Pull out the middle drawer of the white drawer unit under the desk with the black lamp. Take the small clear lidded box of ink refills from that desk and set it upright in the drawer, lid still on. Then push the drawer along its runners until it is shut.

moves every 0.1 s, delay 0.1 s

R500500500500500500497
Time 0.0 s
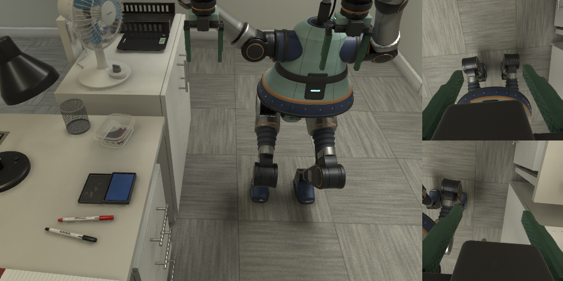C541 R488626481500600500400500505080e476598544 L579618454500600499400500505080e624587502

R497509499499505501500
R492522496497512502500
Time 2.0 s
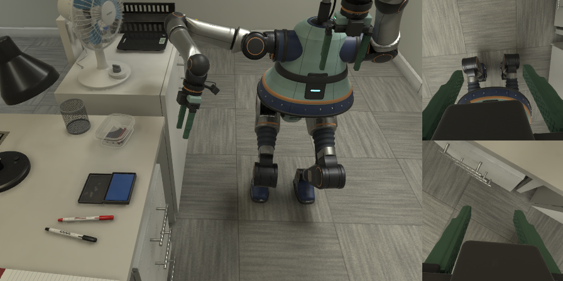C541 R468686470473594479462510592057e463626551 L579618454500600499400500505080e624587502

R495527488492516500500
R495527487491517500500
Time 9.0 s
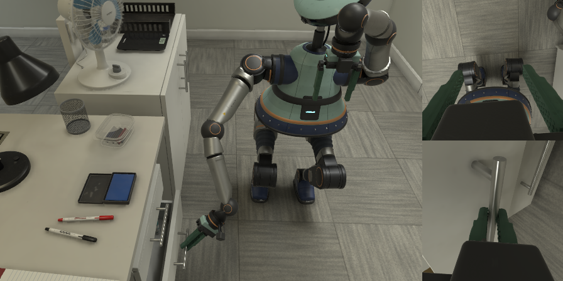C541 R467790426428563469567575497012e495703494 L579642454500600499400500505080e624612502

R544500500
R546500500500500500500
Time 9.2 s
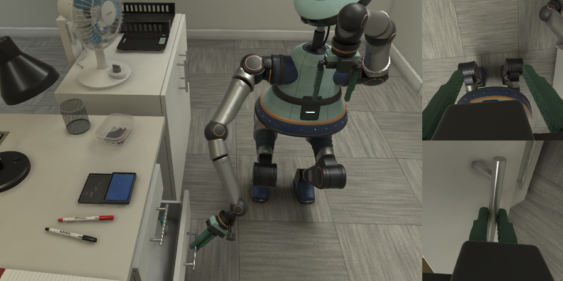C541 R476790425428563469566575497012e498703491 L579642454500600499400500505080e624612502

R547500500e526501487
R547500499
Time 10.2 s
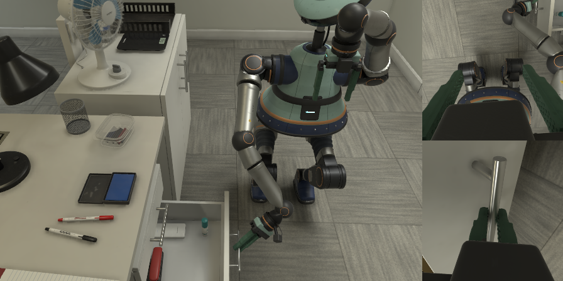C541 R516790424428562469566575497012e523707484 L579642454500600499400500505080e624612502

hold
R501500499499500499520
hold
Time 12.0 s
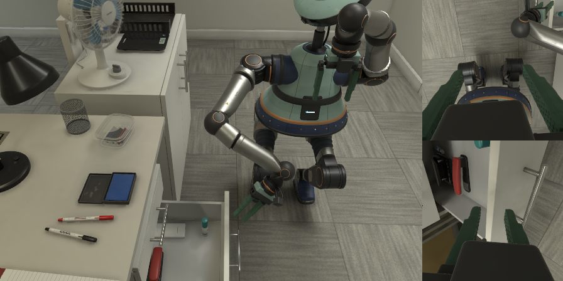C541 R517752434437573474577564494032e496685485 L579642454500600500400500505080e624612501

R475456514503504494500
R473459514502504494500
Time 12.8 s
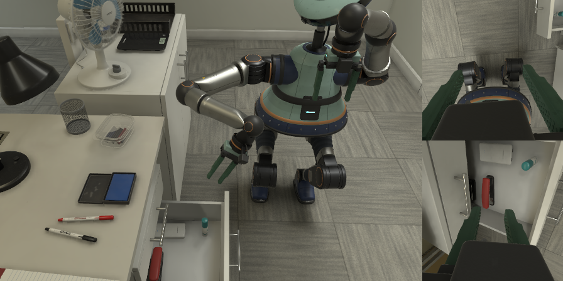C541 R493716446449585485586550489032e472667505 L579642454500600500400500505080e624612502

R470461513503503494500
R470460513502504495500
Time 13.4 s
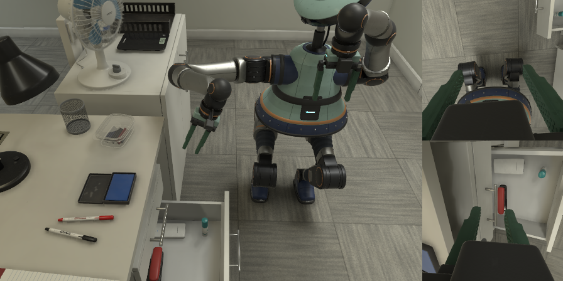C541 R476692455459591491591539485032e466658520 L579642454500600500400500505080e624612502

R465466514503504494500e500476518
R461473514503504494500e500483516
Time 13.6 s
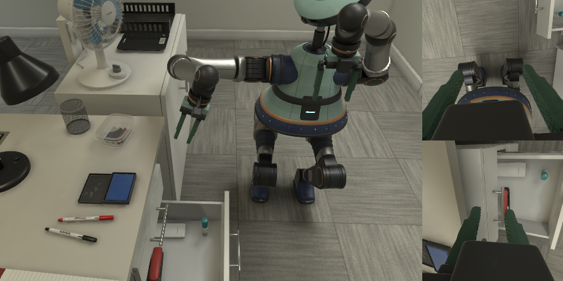C541 R469684458464593494592535483032e465652525 L579642454500600499400500505080e624612502

R456480514502504495500e500487513
R453489513502504495497e500493509
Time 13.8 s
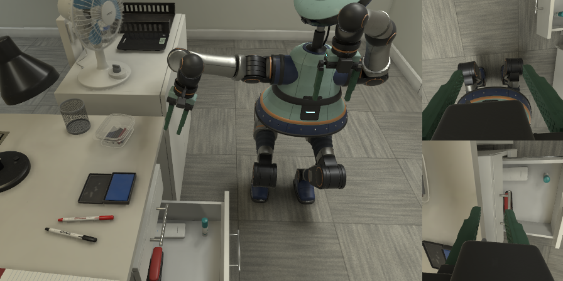C541 R459675462469595497594529480032e465648528 L579642454500600499400500505080e624612502

R451496512503504495500
R450500512503503496500
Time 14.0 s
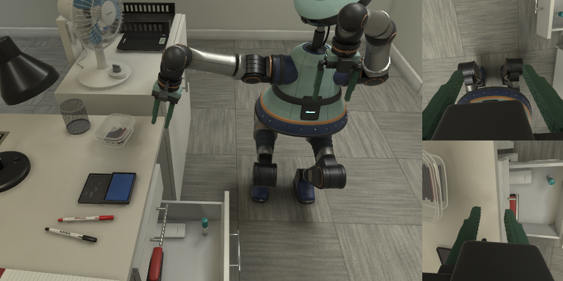C541 R452673465472596499594527478031e465646530 L579642454500600499400500505080e624612502

R449501512503503496500
R460500509502503497500
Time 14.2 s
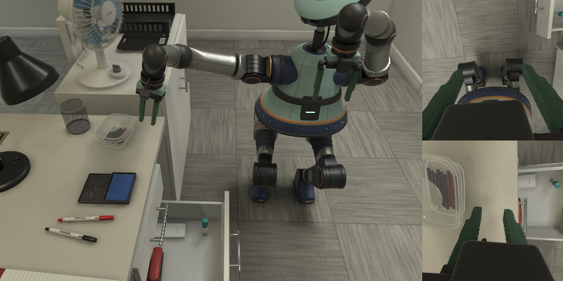C541 R438673469478597503595522476029e466646530 L579642454500600499400500505080e624612501

R481501504
hold
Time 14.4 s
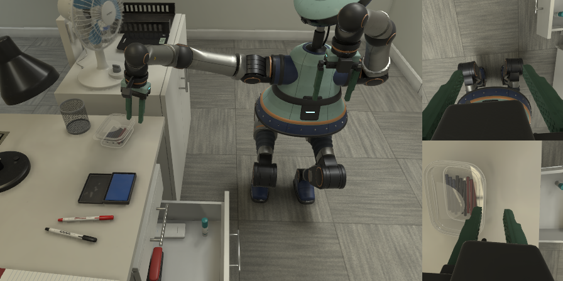C541 R431673471481598504595519474029e467645528 L579642454500600499400500505080e624612501

hold
hold
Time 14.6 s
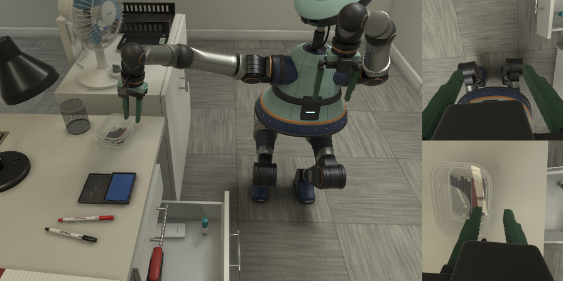C541 R428673472481598505595519474029e467645528 L579642454500600499400500505080e624612501

hold
hold
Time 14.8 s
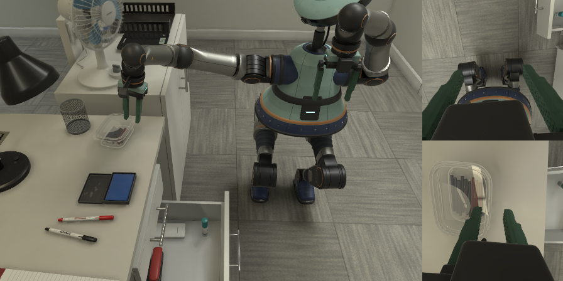C541 R428673472481598505595520474029e467645528 L579642454500600499400500505080e624612501

R500500499
hold
hold
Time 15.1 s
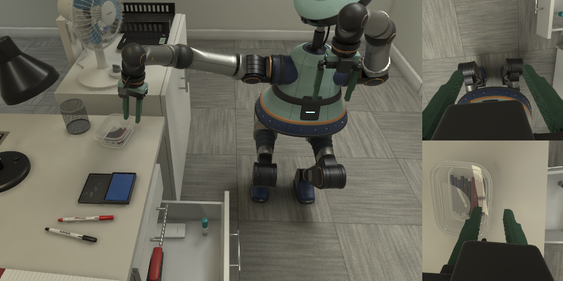C541 R428673472481598505594520474029e467645528 L579642454500600499400500505080e624612501

hold
R493511498500499501500
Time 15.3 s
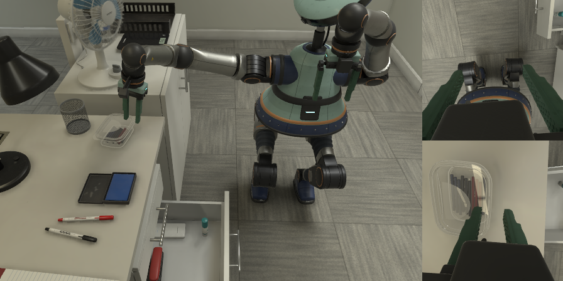C541 R428673471481598505594520474029e467645527 L579642454500600499400500505080e624612501

R487521497500498501500
R489523499
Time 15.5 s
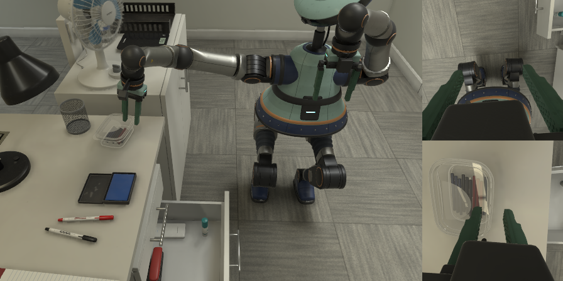C541 R426676471480598505595521475029e466646527 L579642454500600499400500505080e624612501

R494517500
R497510500
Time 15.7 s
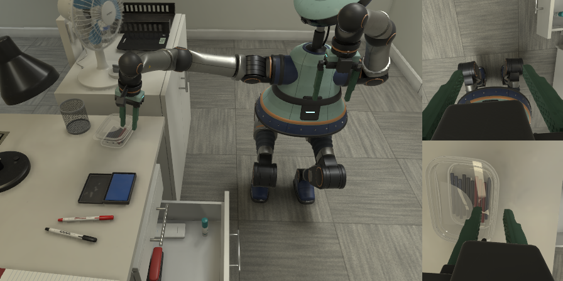C541 R425680471480598505595521476029e466648528 L579642454500600499400500505080e624612501

hold
hold
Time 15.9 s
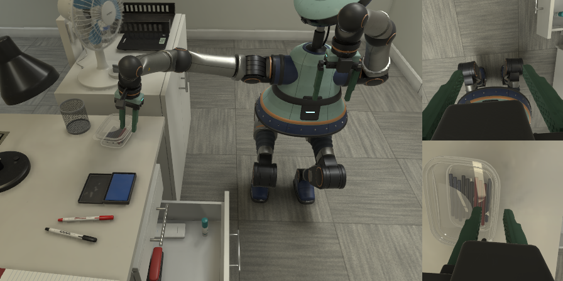C541 R424682471480598505595521476029e465649528 L579642454500600499400500505080e624612501

R500501500500500500471
hold
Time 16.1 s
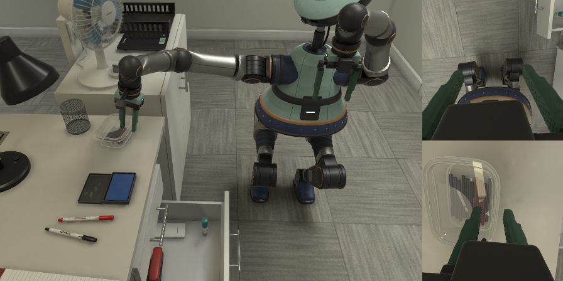C541 R424682471480598505595521476029e465649528 L579642454500600499400500505080e624612501

hold
hold
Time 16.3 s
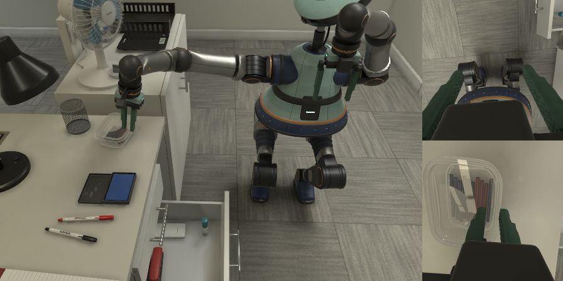C541 R424682471479598505595521476014e465649528 L579642454500600499400500505080e624612501

hold
hold
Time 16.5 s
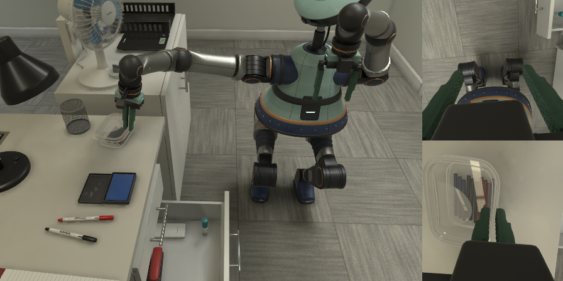C541 R424681471479598505595521476007e465649528 L579642454500600499400500505080e624612501

R500501500
R500493500
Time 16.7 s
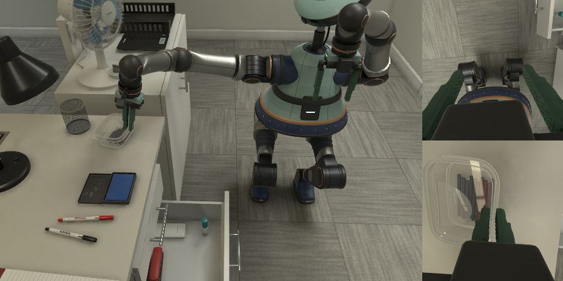C541 R424681471479598505595521476007e465649528 L579642454500600499400500505080e624612501

R500484501
R500476500
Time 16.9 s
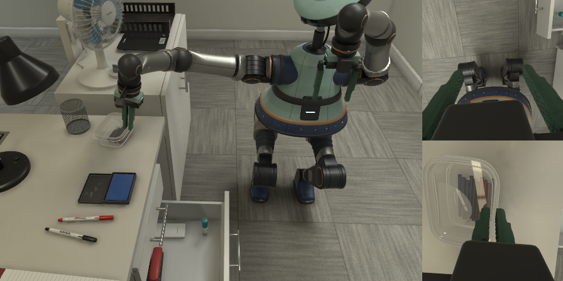C541 R424680471480598505595521476007e465648528 L579642454500600499400500505080e624612501

R500477500
R500486500
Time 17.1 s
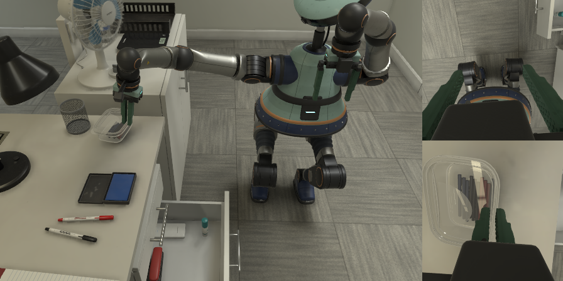C541 R424675471480598505595521476007e467646526 L579642454500600499400500505080e624612501

R500495500
hold
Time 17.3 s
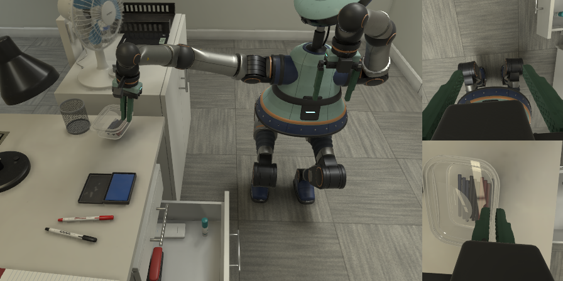C541 R424672471480598505595521476007e468644525 L579642454500600499400500505080e624612501

hold
hold
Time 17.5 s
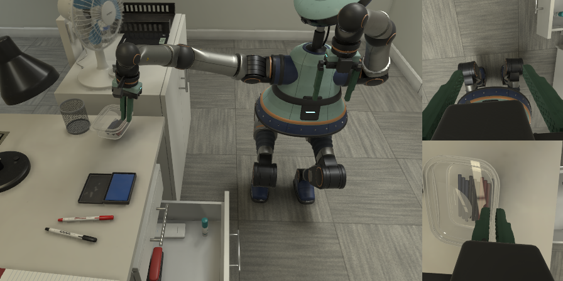C541 R424672471480598505595521476007e468644525 L579642454500600499400500505080e624612501

hold
hold
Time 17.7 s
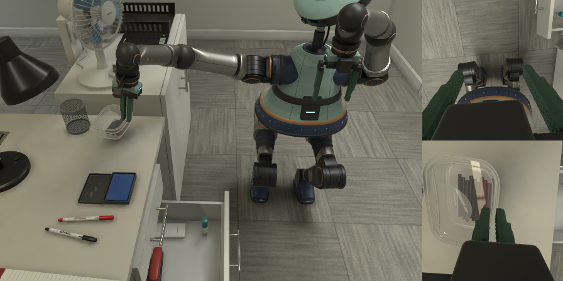C541 R424672471480598505595521476007e468644525 L579642454500600499400500505080e624612501

hold
R521500494500492500500
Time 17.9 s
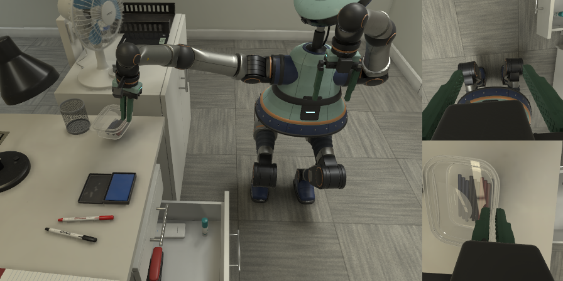C541 R424672471480598505595521476007e468644525 L579642454500600499400500505080e624612501

R542500487501484499500e496501509
R550499484501482498500
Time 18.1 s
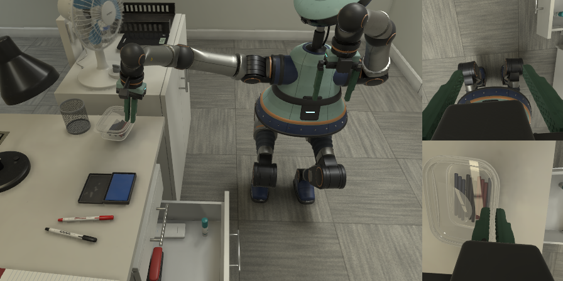C541 R430672469479598503596521483007e467644526 L579642454500600499400500505080e624612501

R550500484501482497500
R550501485501482498500
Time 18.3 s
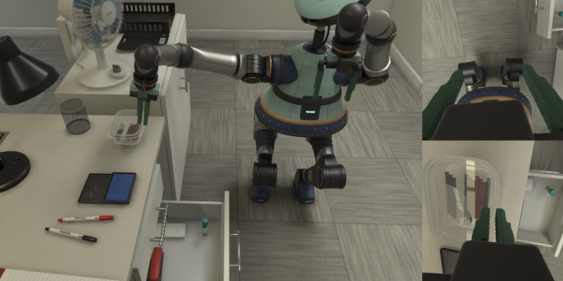C541 R440672465480598501598520497007e467644527 L579642454500600499400500505080e624612502

R551500484500481498500
R550499484500482498500
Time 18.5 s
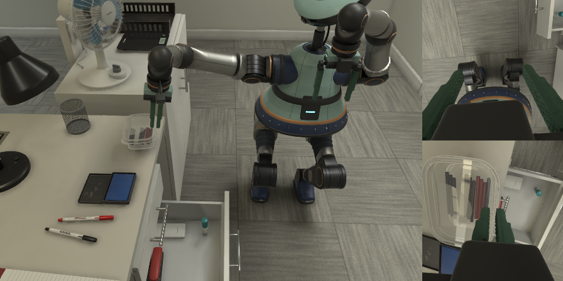C541 R451672461481598499598519510007e467644527 L579642454500600499400500505080e624612502

R550499484501482498500
R550500484501482498500e509490489
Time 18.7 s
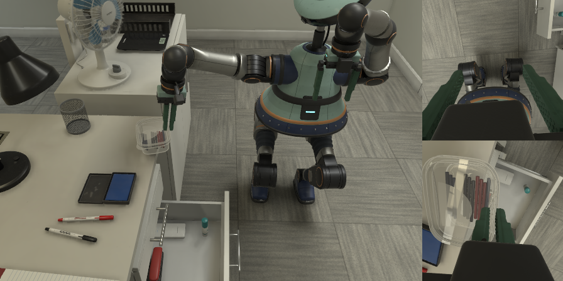C541 R462672457483599497596517523007e468644525 L579642454500600499400500505080e624612502

R548502484500481498500e509490489
R541507484500481498500
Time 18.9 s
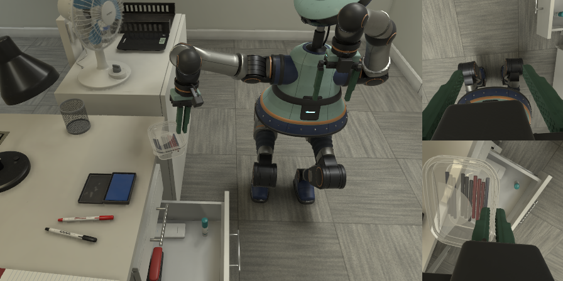C541 R472673453485599495592516537007e470641522 L579642454500600499400500505080e624612502

R534514484500482498500
R523523484499482499500
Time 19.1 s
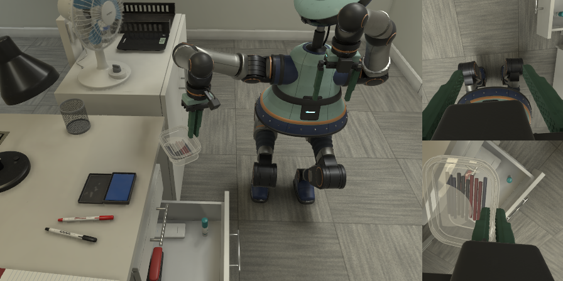C541 R479674451486599494587515547007e471640520 L579642454500600499400500505080e624612502

R514531483499482500500
R504539483499482500500
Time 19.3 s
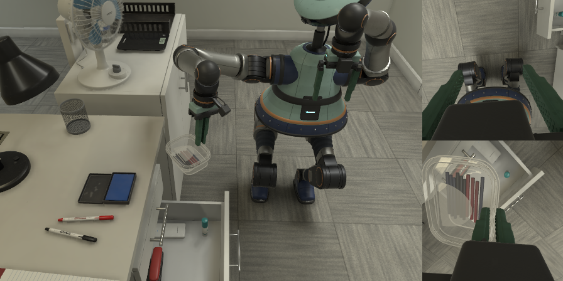C541 R484678447488599492580514558007e472641517 L579642454500600499400500505080e624612502

R498544483498482500500
R495547484498482500500e495515500
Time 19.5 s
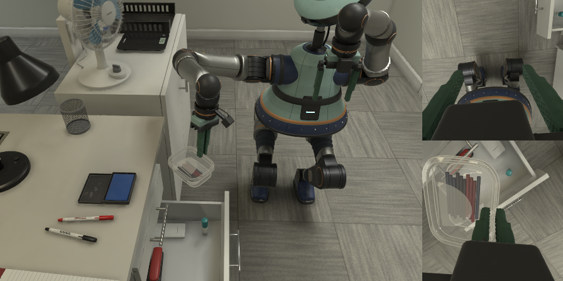C541 R485687443489599491571514568007e471644516 L579642454500600499400500505080e624612502

R494548484498482501500
R494547483498482501500
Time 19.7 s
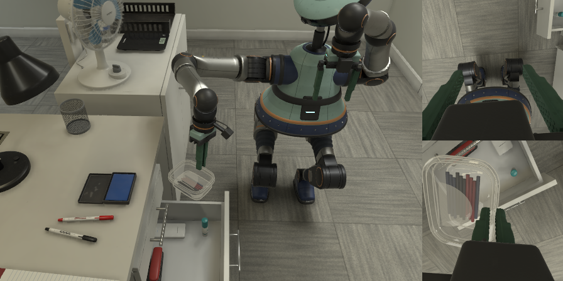C541 R484700439491599488559515579007e470647516 L579642454500600499400500505080e624612502

R494548483498482501500
R494547483497483501500
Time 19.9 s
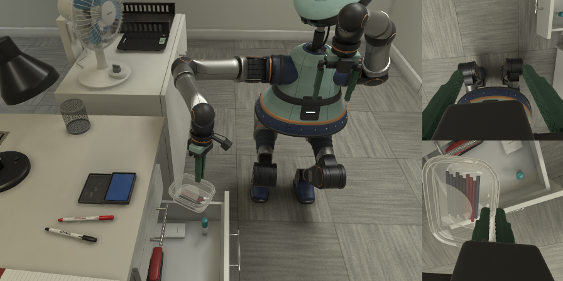C541 R483710435492599485547517587007e470651514 L579642454500600499400500505080e624613501

R494547484497482500500
R494549483498482500500
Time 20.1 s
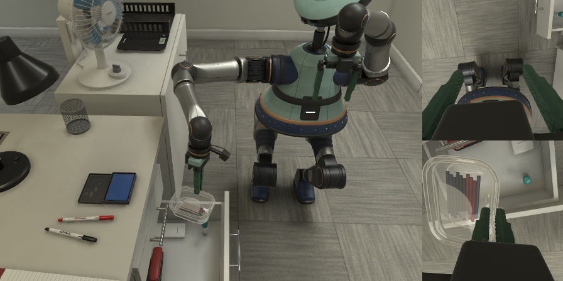C541 R481721432494598483535518592007e470655513 L579642454500600499400500505080e624613501

R495549484498483501500e506514486
R495549486498485501500
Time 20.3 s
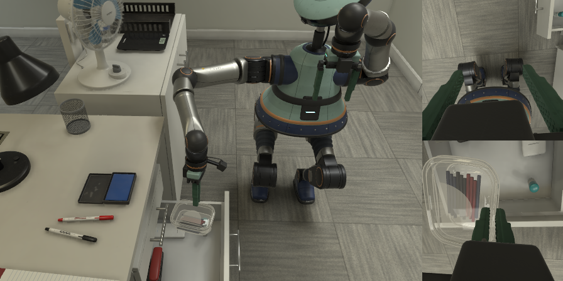C541 R480732428496598482522519596007e470659510 L579642454500600499400500505080e624613501

R496549488498488501500
R497550491499492501500
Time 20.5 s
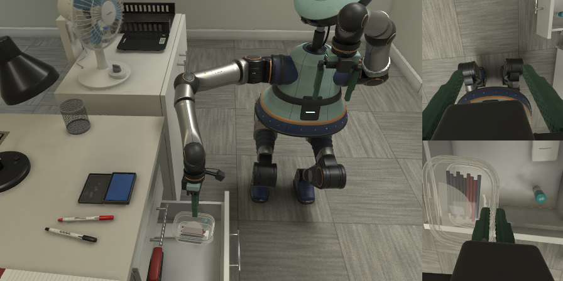C541 R479743426498598481511520597007e472662507 L579642454500600499400500505080e624612501

R498549494499495500500
R498548497499497500500
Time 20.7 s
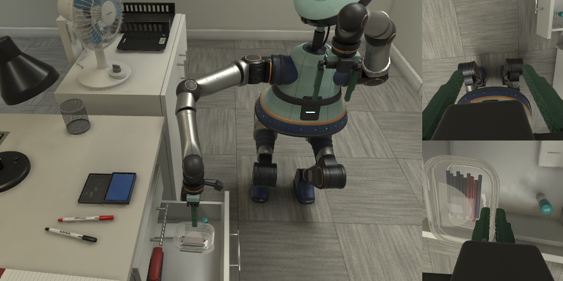C541 R479754424498598480506520598007e474667503 L579642454500600499400500505080e624612501

R499547499
R500546499
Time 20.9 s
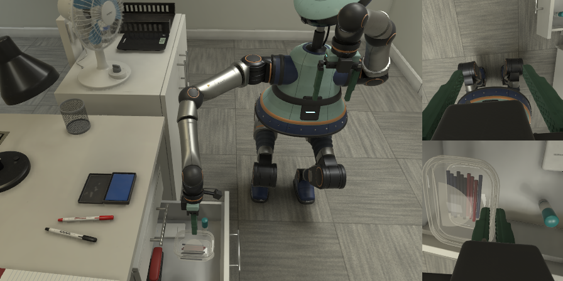C541 R478765424499598480504520598007e476672501 L579642454500600499400500505080e624612501

R500547499
R499546499
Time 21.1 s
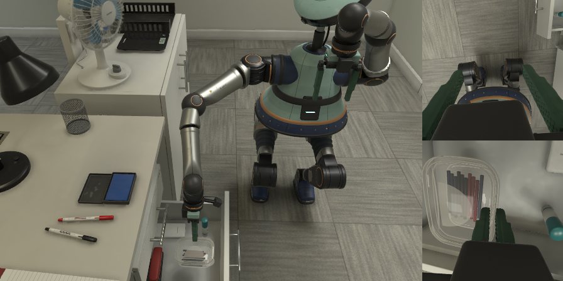C541 R478775424499598480504520598007e478677498 L579642454500600499400500505080e624612501

R499543499
R499533499
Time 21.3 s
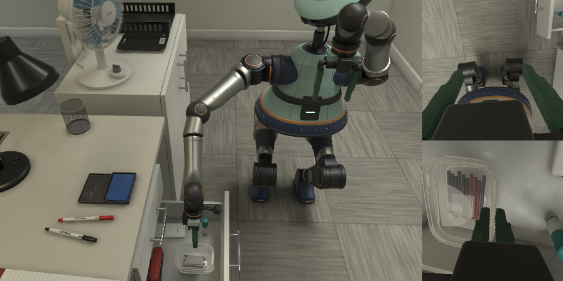C541 R478785424499598480504520598007e482684496 L579642454500600499400500505080e624612501

R500520499499500501500
R500509499
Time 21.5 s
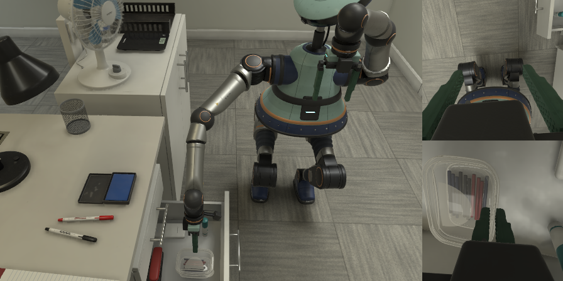C541 R478791424499598480504520598007e486690494 L579642454500600499400500505080e624612501

hold
hold
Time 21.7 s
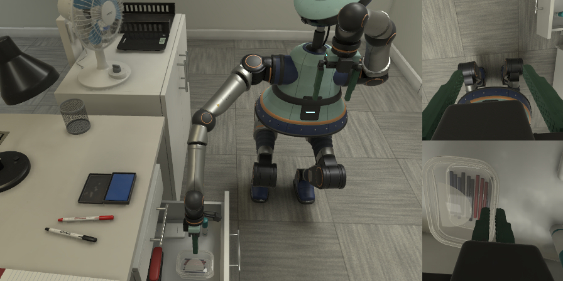C541 R478792424499598479504521598007e487692494 L579642454500600499400500505080e624612501

R500501501
hold
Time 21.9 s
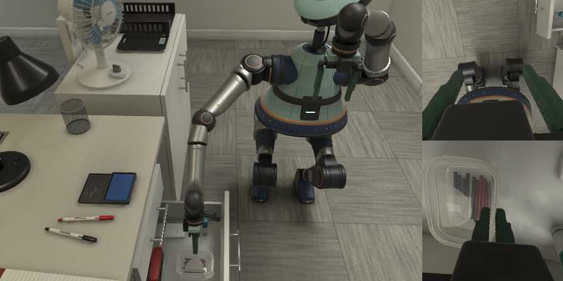C541 R478792424499598479504521598007e487692494 L579642454500600499400500505080e624612501

hold
hold
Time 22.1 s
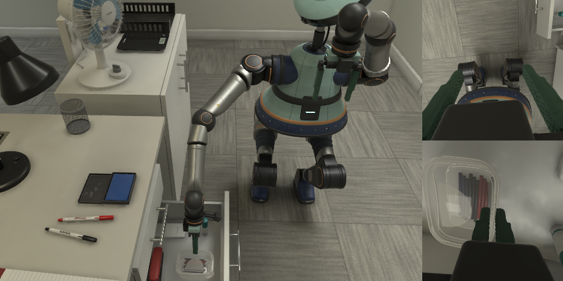C541 R478792424499598479504521598007e487692494 L579642454500600499400500505080e624612501

hold
hold
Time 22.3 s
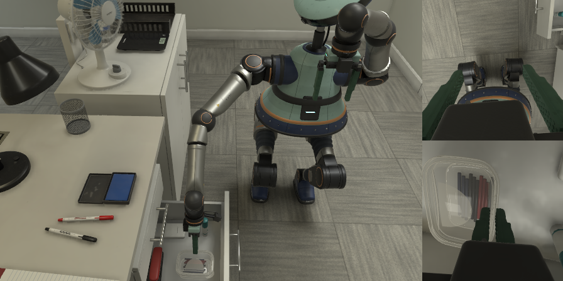C541 R478792424499598479504521598007e487692494 L579642454500600499400500505080e624612501

hold
hold
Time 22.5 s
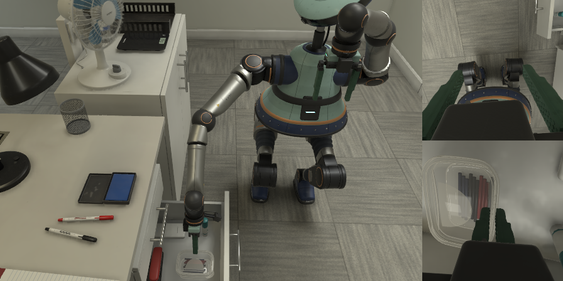C541 R478792424499598479504521598007e487692494 L579642454500600499400500505080e624612501

hold
hold
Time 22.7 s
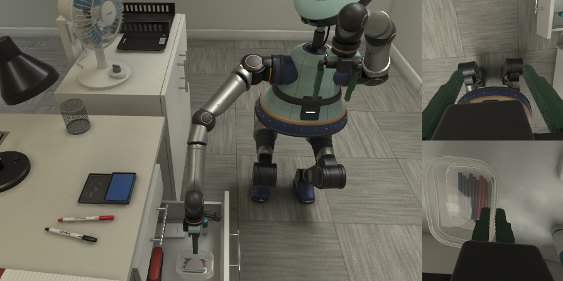C541 R478792424499598479504521598007e487692494 L579642454500600499400500505080e624612501

hold
hold
